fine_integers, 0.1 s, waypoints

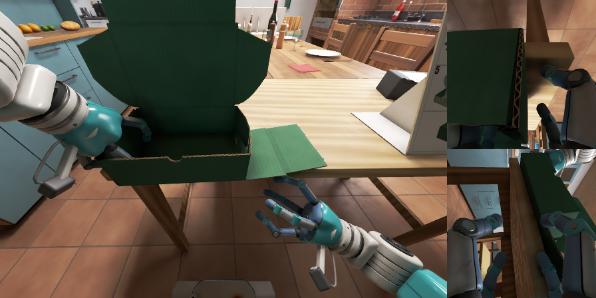R 316 -97 727, 46 87 18, 57 -44 70, 66, tips 0 -40 123, 40 0 123, 0 40 123, -40 0 123. L 384 196 800, 43 -5 -90, -62 70 -34, 66, tips 0 40 123, 40 0 123, 0 -39 123, -39 0 123. Base. Head 0 43. Camera 160 0 1013, 73 0 -68, 0 -100 0
31600,-9669,72652,-11105,-15189,-22217,6636,0,-3993,12343,3996,0,12288,0,3983,12347,-3961,0,12337,38407,19579,80014,-10347,25247,-2978,6578,0,3976,12324,3972,0,12303,0,-3942,12327,-3946,0,12312,0,0,0,14,7500

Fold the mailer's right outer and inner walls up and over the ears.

31631,-9747,72710,-11104,-15188,-22218,6701,0,-3999,12341,3970,0,12283,0,4009,12342,-4021,0,12304,38407,19579,87014,-9832,26146,-3763,6691,0,3987,12321,4124,0,12299,0,-3978,12331,-4135,0,12332,14,1,-5,-1,7493
